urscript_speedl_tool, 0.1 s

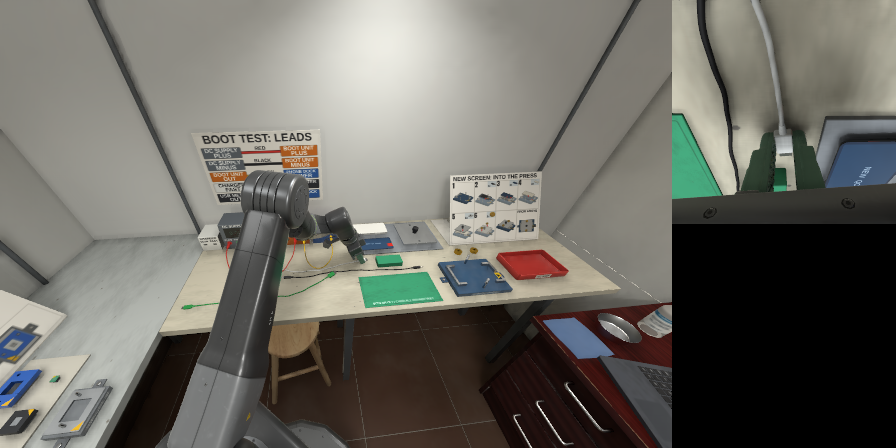R 100 650 640, 40 91 8, -20 0 98, 15. Base. Camera 666, 0 60 80, 100 0 0

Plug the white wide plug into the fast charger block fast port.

speedl(in_tool([-0.015, 0.004, -0.125, -0.13, 0.00, -0.31]), a=5)
rq_move(255)
set_base([0.000, 0.000, 0.00])
